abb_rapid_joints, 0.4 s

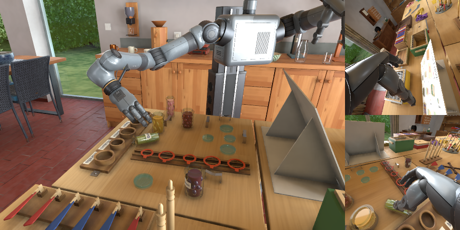R joints -6 63 31 71 103 -90 -27, 407 -599 119, -11 52 -85, 98 19 -1, 55, tips 17 11 124, 27 83 125, 6 83 125, -13 40 67. L joints 102 41 -63 79 -108 89 -121, 589 -45 384, 0 0 -100, -100 0 0, 96, tips 17 13 122, 29 -106 123, 6 -107 125, -18 -107 121. Torso joints 660. Base. Camera 1136 -672 458, -88 22 -41, 25 97 0
T_ROB_R: MoveAbsJ [-6.4,63.5,30.6,71.4,102.9,-90.0,-27.5], vmax, fine, tool0;
T_ROB_R: g_MoveTo 55.5;
T_ROB_R: Set_thumb [16.9,11.1,124.0];
T_ROB_R: Set_index [26.9,83.3,124.6];
T_ROB_R: Set_middle [5.6,82.9,124.7];
T_ROB_R: Set_ring [-13.1,40.2,66.8];
T_ROB_L: MoveAbsJ [101.8,40.6,-63.1,79.0,-108.0,89.2,-121.1], vmax, fine, tool0;
T_ROB_L: g_MoveTo 96.0;
T_ROB_L: Set_thumb [16.9,12.6,122.0];
T_ROB_L: Set_index [29.1,-106.0,123.5];
T_ROB_L: Set_middle [5.6,-106.9,124.6];
T_ROB_L: Set_ring [-18.0,-107.0,121.0];
Set_torso [660.2];
Set_base [0.0,0.0,0.0];

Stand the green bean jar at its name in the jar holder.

T_ROB_R: MoveAbsJ [-2.4,61.6,26.9,64.0,101.1,-89.6,-32.5], vmax, fine, tool0;
T_ROB_R: Set_thumb [17.0,10.9,124.0];
T_ROB_R: Set_index [26.8,82.8,123.9];
T_ROB_R: Set_middle [5.6,83.4,124.7];
T_ROB_R: Set_ring [-13.1,40.2,66.1];
T_ROB_L: MoveAbsJ [101.8,40.6,-63.2,79.0,-107.9,89.3,-121.1], vmax, fine, tool0;
Set_base [-0.2,0.0,0.0];
